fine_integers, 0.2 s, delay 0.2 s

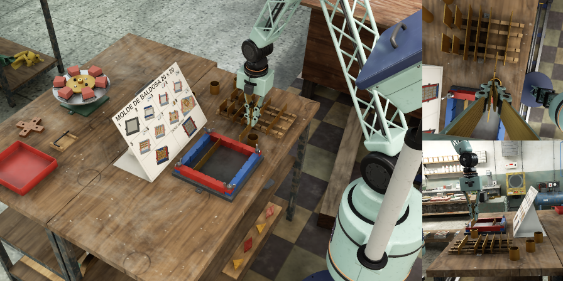R 597 -181 132, 0 -1 -100, -100 -1 0, 2. Base. Camera -54 1171 1403, 39 -62 -68, -85 -53 0
59708,-18117,13219,22348,-22048,96,219,0,0,0

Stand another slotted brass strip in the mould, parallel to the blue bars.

59241,-7505,13206,22532,-22242,-337,0,7,-8,-3
